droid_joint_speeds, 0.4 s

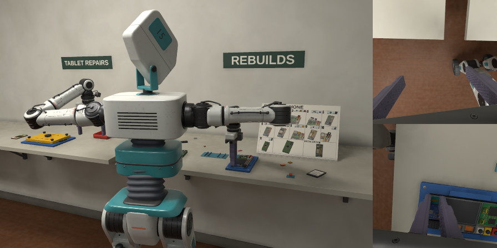R joints 89 84 -99 132 -96 83 -32, 313 -341 32, 0 0 -100, 98 -18 0, 17. L joints 135 98 -107 130 103 -114 35, 269 410 179, 0 0 -100, 0 -100 0, 128. Torso joints 388. Base. Camera -1211 -488 616, 94 24 -24, 24 -97 -4

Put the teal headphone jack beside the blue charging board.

[0.00, 0.00, 0.00, 0.00, 0.00, 0.00, 0.00, 0.75, 0.00, 0.00, 0.00, 0.00, 0.00, 0.00, 0.00, 0.00, 0.000, 0.000, 0.000, 0.000]
